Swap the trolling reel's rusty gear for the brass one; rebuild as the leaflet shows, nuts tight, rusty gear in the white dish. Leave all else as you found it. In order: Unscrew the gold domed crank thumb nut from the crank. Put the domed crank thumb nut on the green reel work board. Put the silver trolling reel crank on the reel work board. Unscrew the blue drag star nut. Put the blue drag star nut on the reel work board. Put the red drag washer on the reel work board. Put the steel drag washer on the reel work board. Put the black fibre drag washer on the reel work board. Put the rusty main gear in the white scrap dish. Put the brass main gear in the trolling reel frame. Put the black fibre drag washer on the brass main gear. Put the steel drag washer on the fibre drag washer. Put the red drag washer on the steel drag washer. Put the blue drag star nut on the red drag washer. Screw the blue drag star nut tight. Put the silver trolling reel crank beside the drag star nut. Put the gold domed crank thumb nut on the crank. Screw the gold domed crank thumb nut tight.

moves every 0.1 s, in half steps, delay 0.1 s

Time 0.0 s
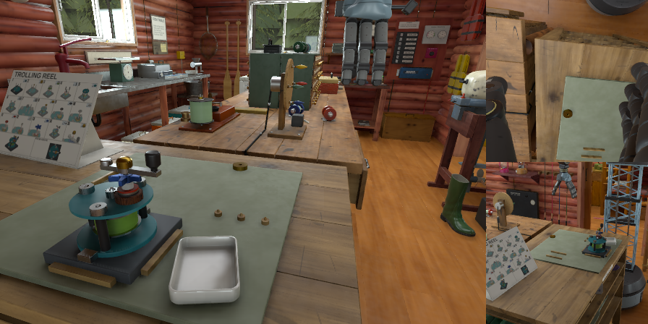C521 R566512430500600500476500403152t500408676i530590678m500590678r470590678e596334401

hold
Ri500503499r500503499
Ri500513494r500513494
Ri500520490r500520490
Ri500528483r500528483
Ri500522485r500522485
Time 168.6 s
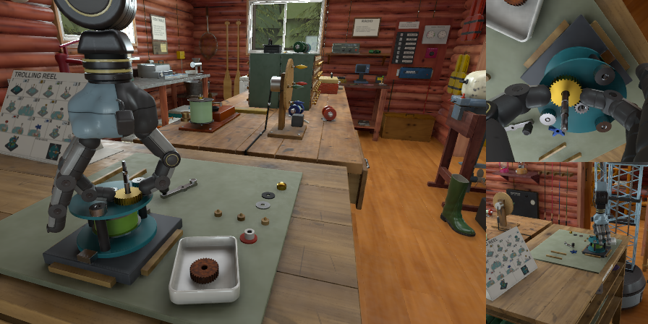C521 R453555352500600500410500456036t500468658i530595676m500527659r470595676e523394357

R500502498t500498500i500517490m500504501r500520488
R500500498t500497500i500520485r500521486
R500488500t500502500m500501500
R500472500t500500501i500511491m500496499r500507494
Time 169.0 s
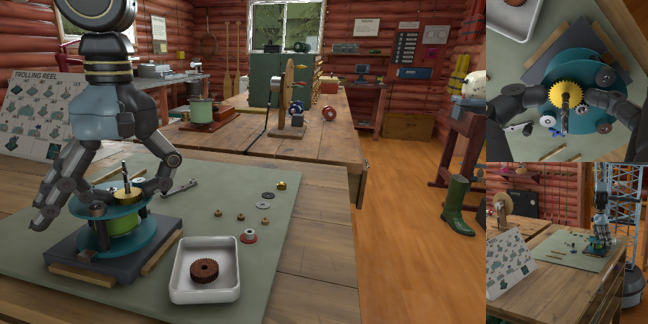C521 R453555352500600500410500456043t500464658i530615665m500531660r470619661e523394357

R500450500t500503500i500504497m500492497r500496503
R502436500t500506498i500497502m500489496r500492506e515450510
R500428500t500502500i500504496m500503501r500503498
R504434503500506500500t500502500m500502502
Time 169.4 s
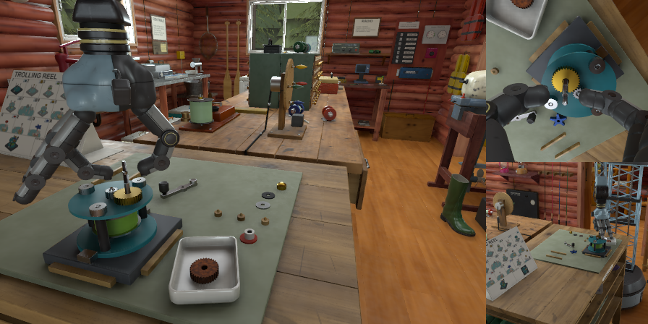C521 R453544352500600500410500456032t500468657i530618663m500523657r470618662e525386358

R512448512500524500500t500504501m500502503
R526468520498542498500t500501500i500501499m500497500r500499500
R537486527498556498500t500503498i500495504m500493498r500496503
R540498532500564500500t500501500i500501500m500499500r500500499
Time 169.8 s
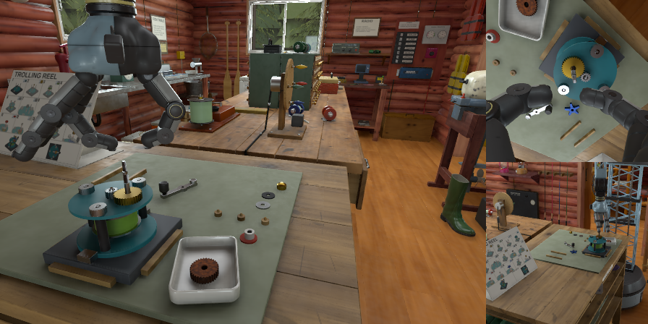C521 R456535354500600500404500471032t500470658i530624657m500526660r470624657e528375358

R542504532500568500500t500503499i500500501m500498499r500501500
R540504530500568500500t500502500i500503498m500503501r500503498
R540504530500566500500t500501500i500501499
R540504532500566500500
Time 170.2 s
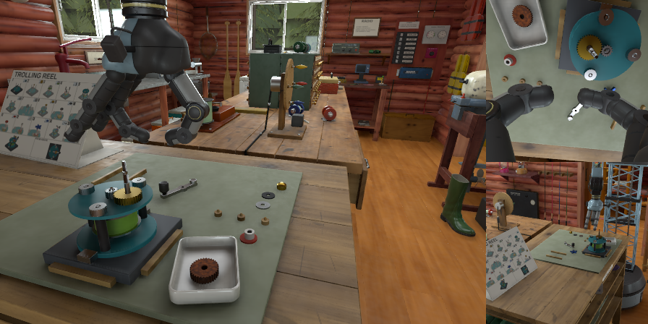C521 R466535362500600500403500526028t500472657i530624658m500524659r470625657e529370356

R540502532500566500500
R540504530500566500500i500503497
R540504530500566500500
R540504532500566500500
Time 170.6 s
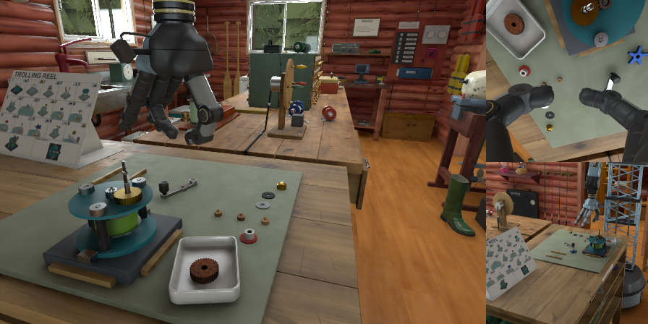C521 R474536369499600500427499569029t500472658i530622659m500525660r470625657e530366354

R540502532500566500500
R542502530498564500500
R540504530500566500500
R542504532500566498500
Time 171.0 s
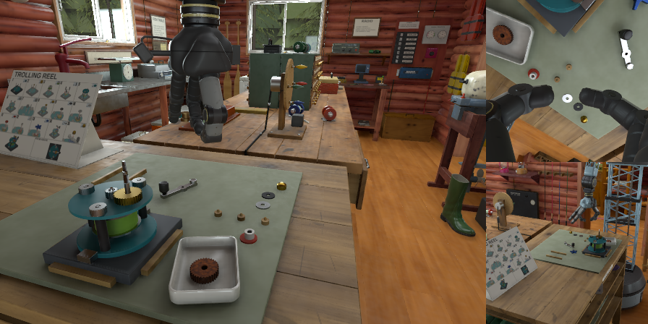C521 R483536375499600500469500595029t500472658i530622659m500525660r470625657e531364354

R540504530500566498500
R540504532500566500500
R542504532500566500500
R540502532500566500500e506496513
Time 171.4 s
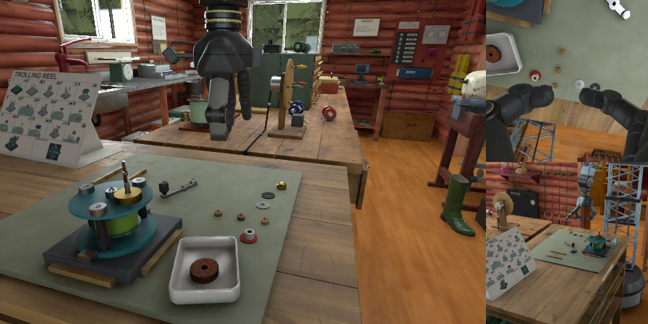C521 R491537382500600500518500598029t500472658i530623659m500525660r470625657e531363354

R540504530500566500500
R540504530500566500500
R540504532500566500500
R540504532500566500500
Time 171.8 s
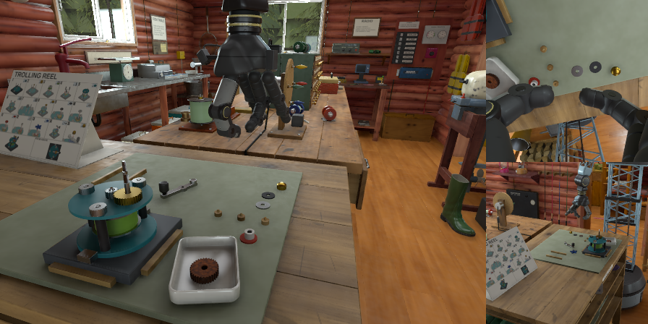C521 R499538388500600500558500582029t500472658i530623659m500525660r470625657e533362357

R540508532500564500500
R542518532500564498500
R540534530500566498500
R537552527500562500500
